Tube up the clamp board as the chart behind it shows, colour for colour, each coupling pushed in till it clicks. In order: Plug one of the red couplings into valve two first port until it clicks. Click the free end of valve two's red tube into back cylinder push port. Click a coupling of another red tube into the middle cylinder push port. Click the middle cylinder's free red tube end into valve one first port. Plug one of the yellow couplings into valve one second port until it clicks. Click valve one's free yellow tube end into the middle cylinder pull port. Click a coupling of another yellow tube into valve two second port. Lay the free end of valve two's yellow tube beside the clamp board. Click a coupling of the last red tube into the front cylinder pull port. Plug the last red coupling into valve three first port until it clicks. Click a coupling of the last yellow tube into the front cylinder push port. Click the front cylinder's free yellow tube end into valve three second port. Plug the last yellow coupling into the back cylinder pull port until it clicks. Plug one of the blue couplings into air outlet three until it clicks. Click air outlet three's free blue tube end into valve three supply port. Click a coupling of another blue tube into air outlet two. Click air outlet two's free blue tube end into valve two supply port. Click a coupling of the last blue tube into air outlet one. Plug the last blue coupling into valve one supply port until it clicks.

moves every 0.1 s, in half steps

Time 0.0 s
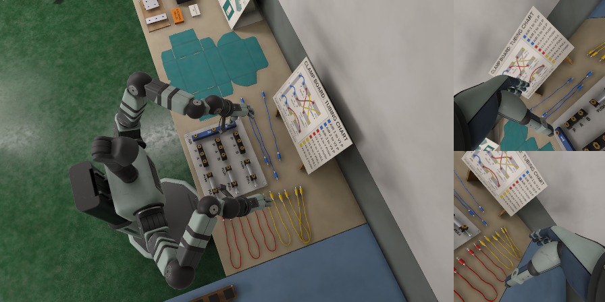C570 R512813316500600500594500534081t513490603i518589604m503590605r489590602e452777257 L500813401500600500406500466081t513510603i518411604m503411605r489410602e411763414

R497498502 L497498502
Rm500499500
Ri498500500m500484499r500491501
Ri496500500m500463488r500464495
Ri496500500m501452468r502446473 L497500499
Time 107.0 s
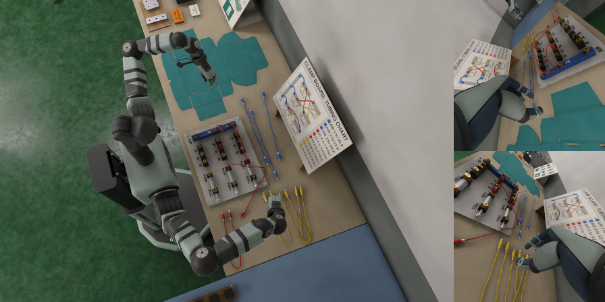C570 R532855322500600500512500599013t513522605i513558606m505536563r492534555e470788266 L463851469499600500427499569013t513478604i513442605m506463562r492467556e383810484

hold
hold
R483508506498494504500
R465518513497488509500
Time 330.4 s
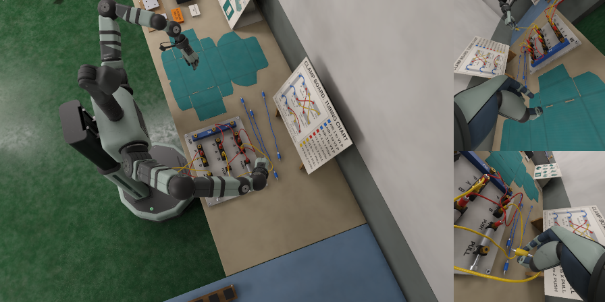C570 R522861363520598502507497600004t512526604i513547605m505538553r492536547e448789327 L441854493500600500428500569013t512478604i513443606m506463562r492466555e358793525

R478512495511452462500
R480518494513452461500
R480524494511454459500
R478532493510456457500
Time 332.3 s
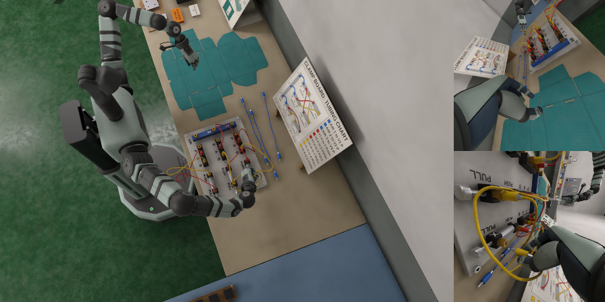C570 R516876362558572538448497585004t512526604i513547605m505538553r492536547e448801315 L442854493500600500428500569013t512478604i513443606m506463562r492466555e358793525

R492506503501500497500
R487514506502500496500
R487514506502500496500
R492512503
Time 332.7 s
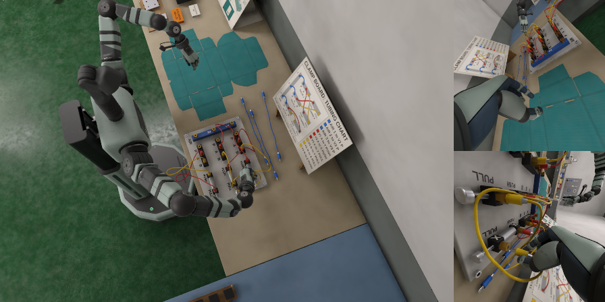C570 R515879363559571538448497585004t512526604i513547605m505538553r492536547e448802315 L441854493500600500428500569013t512478604i513443606m506463562r492466555e358793525

R496510501502500499500
R498508501
R498506501
R497504499
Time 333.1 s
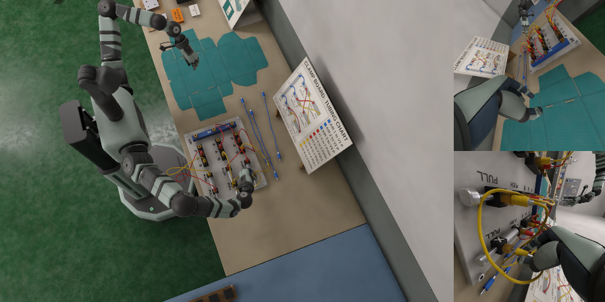C570 R515881364560570539448497585004t512526604i513547605m505538553r492536547e448803315 L442853493500600500428500569013t512478604i513443606m506463562r492466555e358793525

R497504499
R497502499
hold
hold
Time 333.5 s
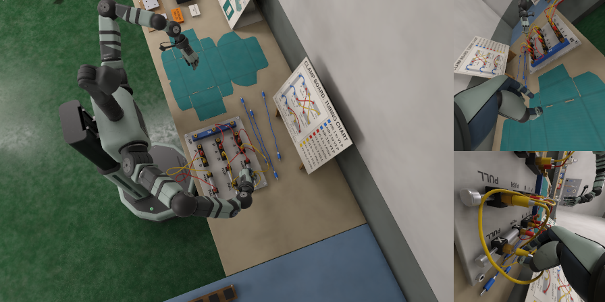C570 R514881364560570539448497585004t512526604i513547605m505538553r492536547e448804315 L441853493500600500428500569013t512478604i513443606m506463562r492466555e358793525

R497502499500510500500t503519493i504481491
R497506499500518500500t503523491i504478489
R497508499498522501500i505477489
R497510499498524501500t504523491
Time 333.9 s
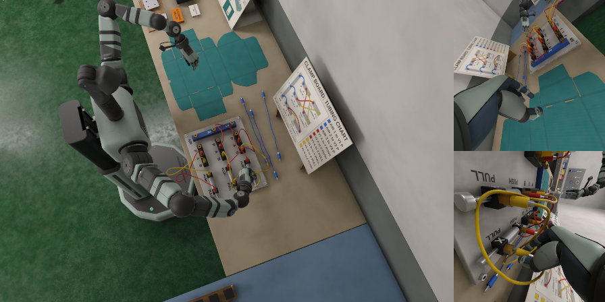C570 R514882364564570533457497590003t511527604i514547605m505538553r492536547e447802315 L441853493500600500428500569013t512478604i513443606m506463562r492466555e358793525

R496512498498524501500t504523491
R496512498500522500500
R497512495500514500500
R498510494499506503500
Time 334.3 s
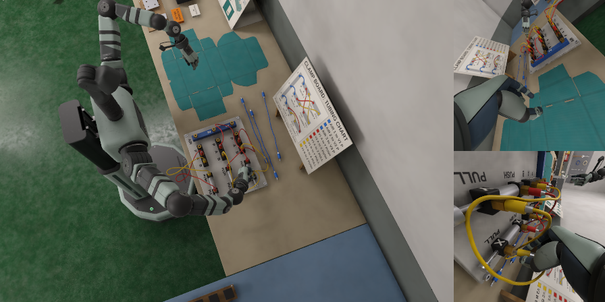C570 R514882364568569524470497595002t509529603i513548606m505538553r492536547e445800314 L441854493500600500428500569013t512478604i513443606m506463562r492466555e358793525

hold
Rt506522491i505475488
hold
R500506493507500503500
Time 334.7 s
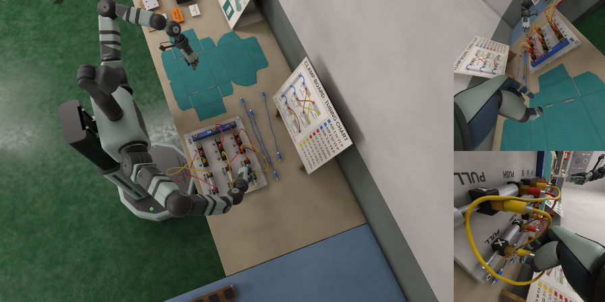C570 R514882364568570523471497596001t509529603i513548606m505538553r492536547e445800314 L441854493500600500428500569013t512478604i513443606m506463562r492466555e358793525

R499500491520500506500
R501498490520500506500
R500502493
hold
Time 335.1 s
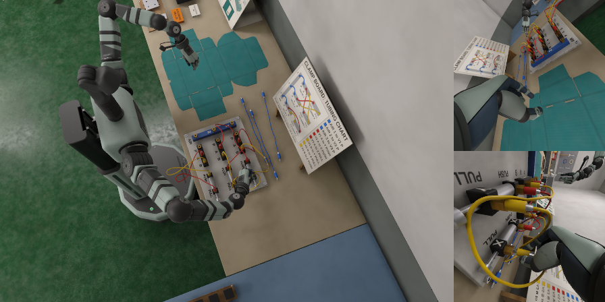C570 R514882363566569531471485594002t510529604i513548606m505538552r492536547e444805310 L442853493500600500428500569013t512478604i513443606m506463562r492466555e358793525

R497504499500500500500
hold
hold
R499502496500498500500
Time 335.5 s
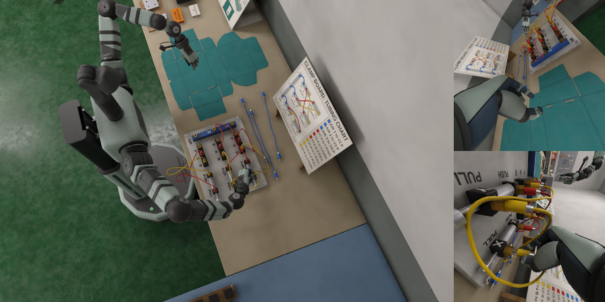C570 R514882363566568531471485594002t509529603i513548606m505538552r492536547e444805310 L441853493500600500428500569013t512478604i513443606m506463562r492466555e358793525

R499504496500490500500
R499506496500482500500
R498508494498478501500
R498508494498478501500
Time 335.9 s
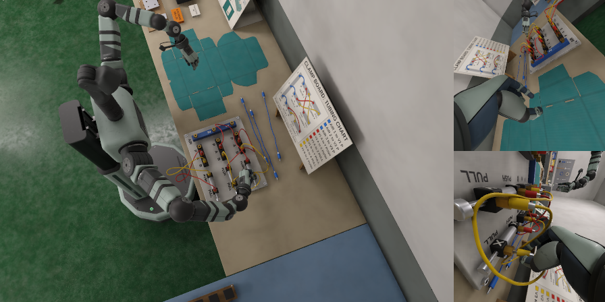C570 R514882363562568539460485590002t509529603i513548606m505538552r492536547e446807311 L441853493500600500428500569013t512478604i513443606m506463562r492466555e358793525

R498508494498486501500
hold
hold
R498508497501510502500e493502493
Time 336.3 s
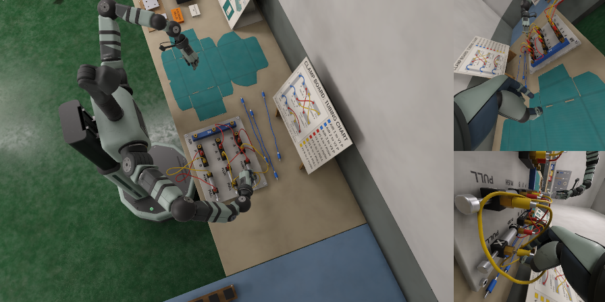C570 R514882363559568543454485588001t509529603i513548606m505538552r492536547e447809312 L441854493500600500428500569013t512478604i513443606m506463562r492466555e358793525

R499510498501520502500e489496490
R496510498498524501500e488488493
R496510498498524501500
R498510497498516501500
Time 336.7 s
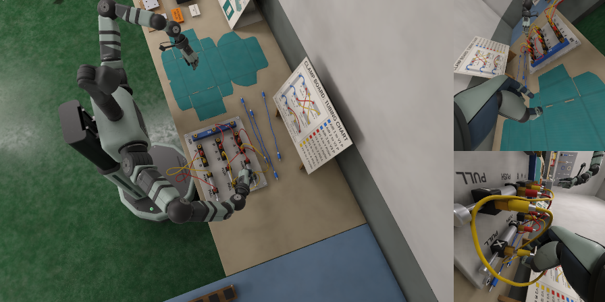C570 R514883363566568533468485594001t508529603i513548606m505538552r492536547e444806310 L441853493500600500428500569013t512478604i513443606m506463562r492466555e358793525

hold
hold
hold
R498510494
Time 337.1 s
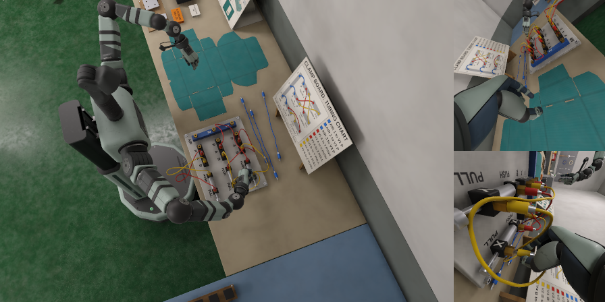C570 R514883363566568532470485594001t508529603i513548606m505538552r492536547e444806309 L441854493500600500428500569013t512478604i513443606m506463562r492466555e358793525

R498512494498490501500
R499514491498480501500
R501514490499478503500
R501516490499478503500
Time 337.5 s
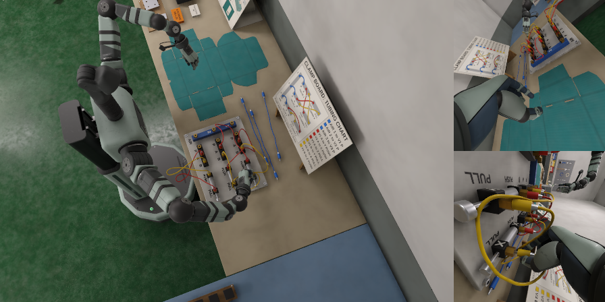C570 R514883363562568539459485590001t508529603i513549606m505538552r492536547e446809310 L441854493500600500428500569013t512478604i513443606m506463562r492466555e358793525

R500512493498486501500
hold
R498510494
hold
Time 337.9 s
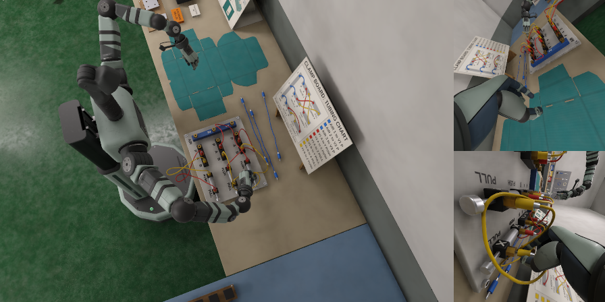C570 R514883363559568543454485587001t508530603i513549606m505538552r492536547e447810311 L441854493500600500428500569013t512478604i513443606m506463562r492466555e358793525

hold
R498506497t506515495i503482492m500500502r500499502
R497500499497500499500t505502499i501496497m500499506r500498505
R497494502483498497500t504493501i499507499m500498507r500499506
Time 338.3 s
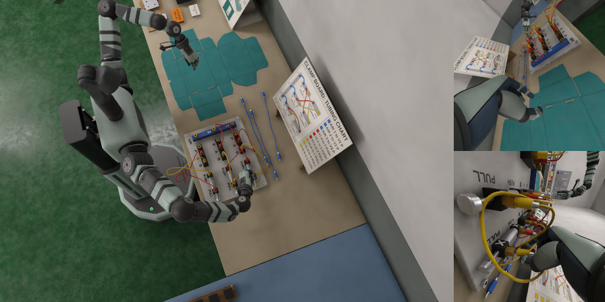C570 R514883363560568542453487588002t510529603i518549606m505537556r492534550e447810311 L442854493500600500428500569013t512478604i513443606m506463562r492466555e358793525

R495486503464498492500t503492501i494509499m500499507r500500506
R494472509444500487500t503492501i496509500m500500505r500500505
R494464509429500482500t501496501i497505500r500499503
R493468504424500483500i499501500e487386626
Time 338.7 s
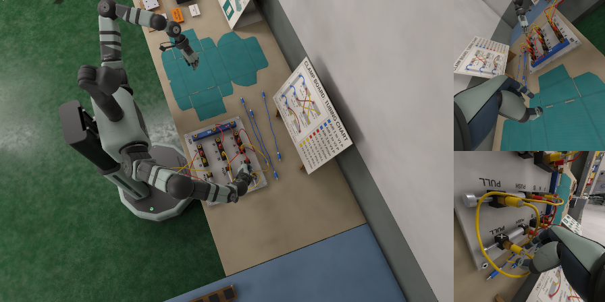C570 R514877363567573510454531583014t513521605i512558605m505536562r492534556e447787327 L441853493500600500428500569013t512478604i513443606m506463562r492466555e358793525

R494476499430500484500t500501500
R498486497448500486500t500501500
R499494496467500490500
R499498496483500497500
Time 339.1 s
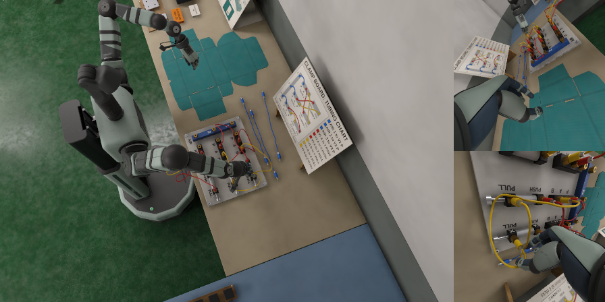C570 R514874362574566485458561567013t513521605i512558605m505536562r492534556e444774349 L441854493500600500428500569013t512478604i513443606m506463562r492466555e358793525

R498500497i500499500
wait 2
Ri501498500
hold
R499502498
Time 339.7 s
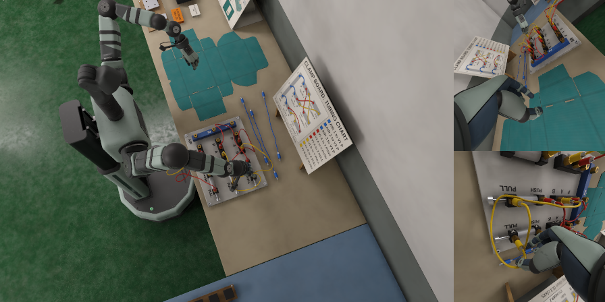C570 R514874362573566485458562566013t513521605i513558605m505536562r492534556e444774350 L441854493500600500428500569013t512478604i513443606m506463562r492466555e358793525

Ri500498500
Ri500498500
hold
hold
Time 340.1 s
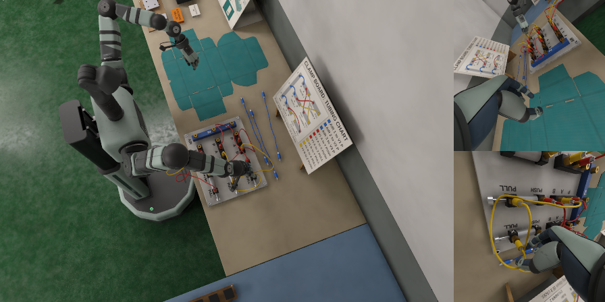C570 R514874362573566485458562566013t513521605i513557606m505536562r492534556e444774350 L441854493500600500428500569013t512478604i513443606m506463562r492466555e358793525

R502496492
R507496488
R505500490
R503508493i500497499
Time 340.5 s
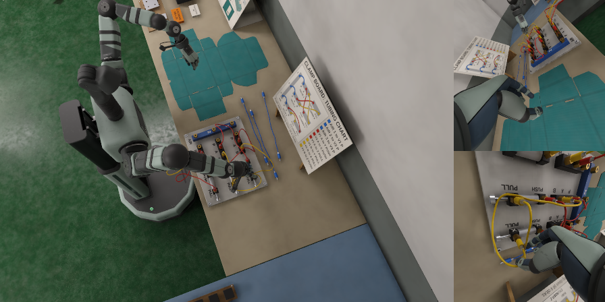C570 R515874361574566485458562567014t513521605i512559606m505536562r492534556e444774349 L441854493500600500428500569013t512478604i513443606m506463562r492466555e358793525

R499512498
R496514501
R497514502i501498500
R498512504
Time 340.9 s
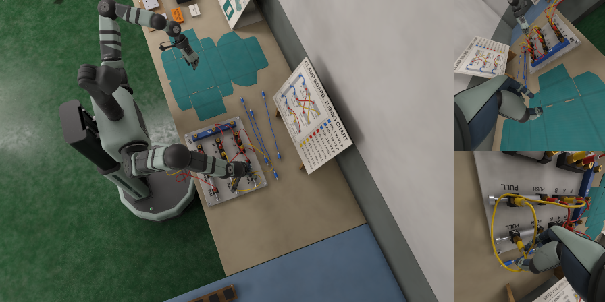C570 R515876362573566485458562567012t513521605i513556605m505536562r492534556e446775350 L441854493500600500428500569013t512478604i513443606m506463562r492466555e358793525

R498510504i500499500
R497508502
R497506499
R497506499i500501500
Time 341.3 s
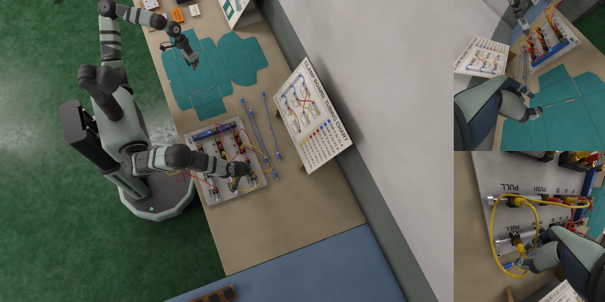C570 R515878363573566485458562566012t513521605i513555605m505536562r492534556e447776351 L441854493500600500428500569013t512478604i513443606m506463562r492466555e358793525

R498506501
R500504500
R499504498i500501500
R499504498
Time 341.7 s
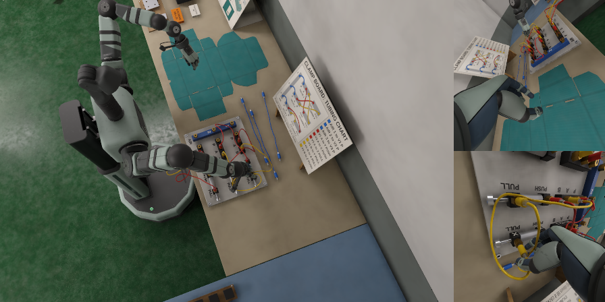C570 R515880363574566485458562566012t513521605i513556605m505536562r492534556e447777351 L441854493500600500428500569013t512478604i513443606m506463562r492466555e358793525

R499504498
R499504498
hold
hold
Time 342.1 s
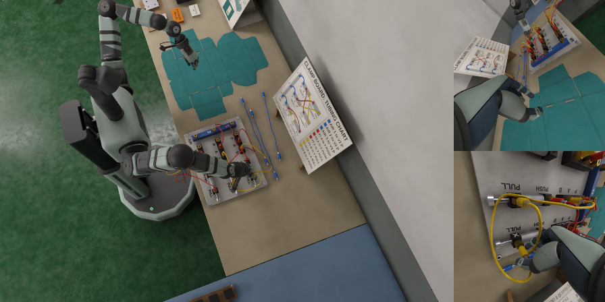C570 R515881363573566485458562566013t513521605i513557605m505536562r492534556e448778351 L441854493500600500428500569013t512478604i513443606m506463562r492466555e358793525

hold
R496498501
R494494502
R494478502
R493464497
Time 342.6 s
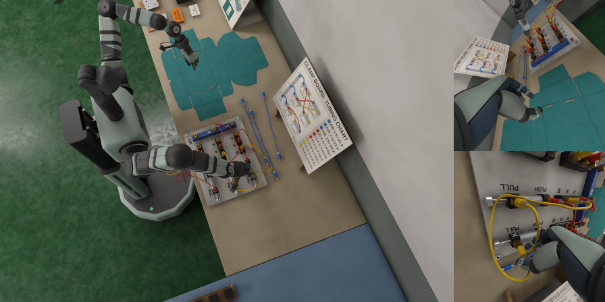C570 R514879363574566485458562566013t513521605i513557605m505536562r492534556e447776351 L442854493500600500428500569013t512478604i513443606m506463562r492466555e358793525

R495468496
R499480496
R501492494
R502498496
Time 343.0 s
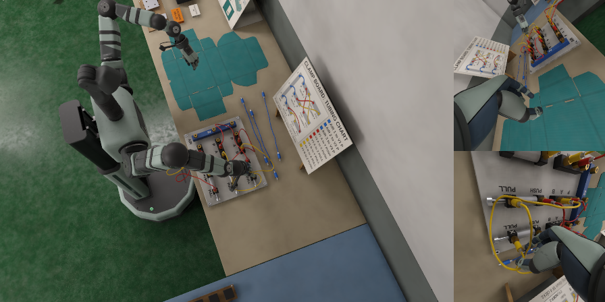C570 R514874362573566485458562566013t513521605i513557605m505536562r492534556e444774351 L441854493500600500428500569013t512478604i513443606m506463562r492466555e358793525

R501500497
hold
hold
R506496494
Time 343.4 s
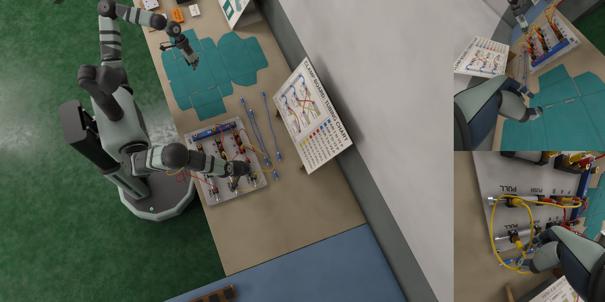C570 R514874362573566485458562566013t513521605i513557605m505536562r492534556e444774351 L441854493500600500428500569013t512478604i513443606m506463562r492466555e358793525

R514494488
R511500491
R504508495
R497512502
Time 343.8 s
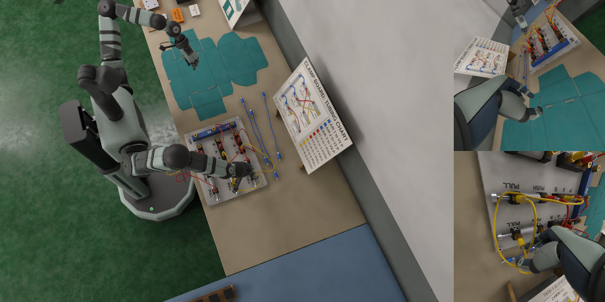C570 R516874361574566485458562567012t513521605i513556605m505536562r492534556e445775350 L441853493500600500428500569013t512478604i513443606m506463562r492466555e358793525

R493512504
R493516504
R493516504i499504502
R495516503i499507503
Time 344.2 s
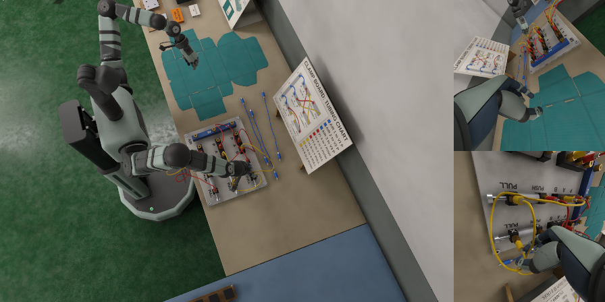C570 R515876363574566485458562567009t513521605i514549603m505536562r492534556e446775351 L441854493500600500428500569013t512478604i513443606m506463562r492466555e358793525

R497518499i499511503
R498518497i498514503
R498518494i498518503
R500520493i498521504
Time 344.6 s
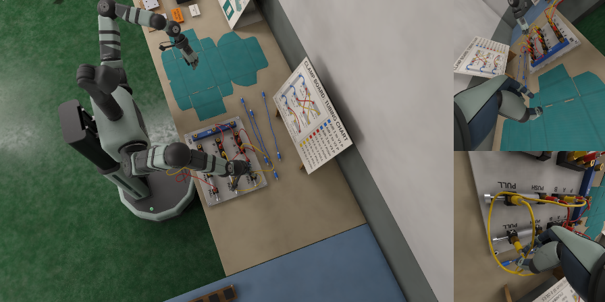C570 R515877364574565485459562567007t513522605i514546603m505536562r492534556e446776351 L441854493500600500428500569013t512478604i513443606m506463562r492466555e358793525

R500520493i498523504
R499522491i498526504
R501524490i497528504
R501526490i497530504
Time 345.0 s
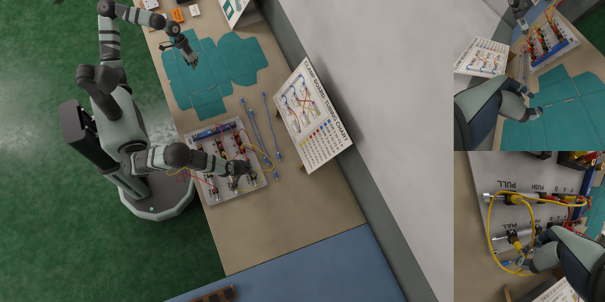C570 R515877364575565486459562567007t513522605i514546602m505536562r492534556e447776351 L441854493500600500428500569013t512478604i513443606m506463562r492466555e358792525

R500526488i497533503
Ri497535503
Ri497538502
Ri497539502
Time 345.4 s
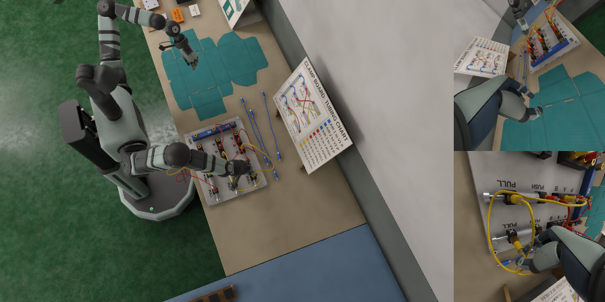C570 R515877364575565486459562567008t513522605i514548603m505536562r492534556e447776351 L441853493500600500428500569013t512478604i513443606m506463562r492466555e359792525

R500528488i498541501
R501530487499502506500i498540500
Ri498540499
hold
R500532488
R500532486i499539499
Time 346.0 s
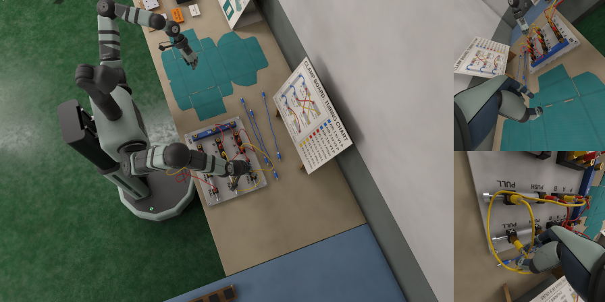C570 R515876364575565486459562567009t513522605i513551604m505536562r492534556e447776351 L441853493500600500428500569013t512478604i513443606m506463562r492466555e359792525

R499532484
R498534482i499539499
R498536482
hold
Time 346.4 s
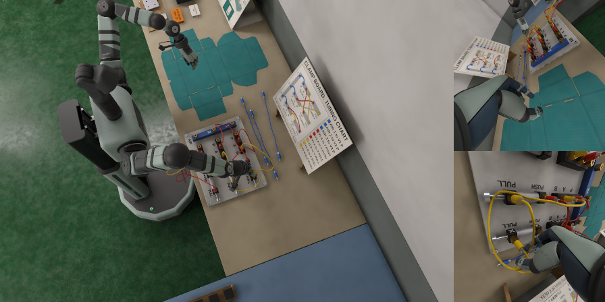C570 R515876364575564487459562567010t513522605i513552604m505536562r492534556e447776350 L440853493500600500428500569013t512478604i513443606m506463562r492466555e359792525

Ri500538499
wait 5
Ri501538499
R498538482
R497538481
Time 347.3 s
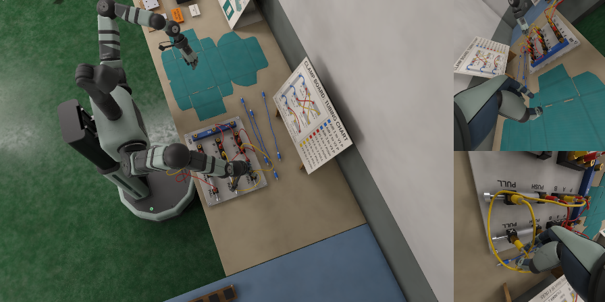C570 R515876364575564487459562567010t513522605i513552604m505536562r492534556e447777350 L441853493500600500428500569013t512478604i513443606m506463562r492466555e359792525

R497538478
R497538478
R499536479i502536499
L505500497
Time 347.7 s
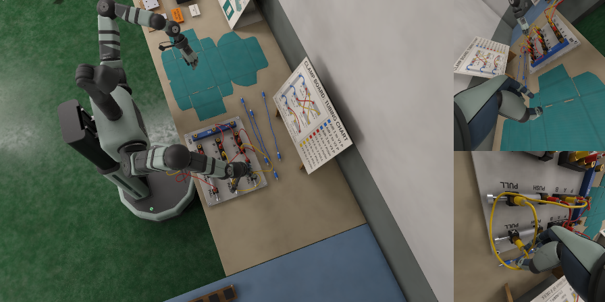C570 R515877363575565487459561568012t513522605i513555604m505536562r492534556e447777350 L441853493500600500428500569013t512478604i513443606m506463562r492466555e359792525

hold
R497534485
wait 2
R492532488
R485528491i503534500
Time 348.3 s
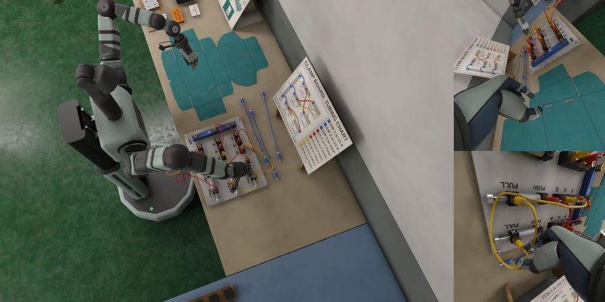C570 R515877363575565486459562568012t513521605i513555604m505536562r492534556e447777350 L441853493500600500428500569013t512478604i513443606m506463562r492466555e359792525

R475520498
R464510504
R469486508i502514499
R475454509i498479501e465468501
